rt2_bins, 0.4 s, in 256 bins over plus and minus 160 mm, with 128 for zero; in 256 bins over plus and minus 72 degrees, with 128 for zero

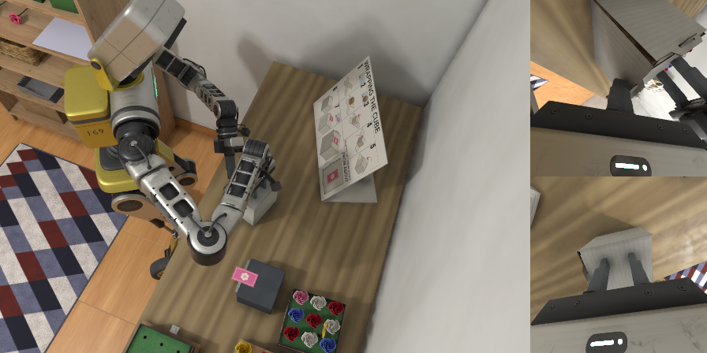R 357 -263 136, 5 -6 -100, -77 -64 0, 35. L 287 -180 107, -7 -81 -58, 45 -55 70, 0. Base. Camera 205 -831 1290, 14 46 -88, 97 -22 4

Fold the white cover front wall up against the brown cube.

0 128 128 130 128 128 128 175 125 131 128 128 128 128 255 128 128 128
